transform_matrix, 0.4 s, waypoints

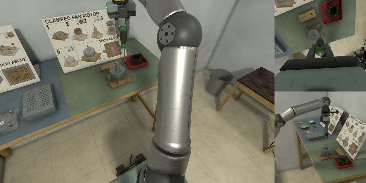R 571 -129 264, 0 0 -100, -24 -97 0, 31. Base. Camera 2 112 539, 59 -33 -74, -48 -88 0
matrix: 0.971 -0.238 -0.003 0.571 -0.238 -0.971 0.001 -0.129 -0.003 0.000 -1.000 0.264; gripper: 0.031
base: 0.000 0.000 0.000

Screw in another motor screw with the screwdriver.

matrix: 0.971 -0.239 -0.003 0.569 -0.239 -0.971 0.001 -0.129 -0.003 0.000 -1.000 0.245; gripper: 0.023
base: 0.001 0.000 0.000
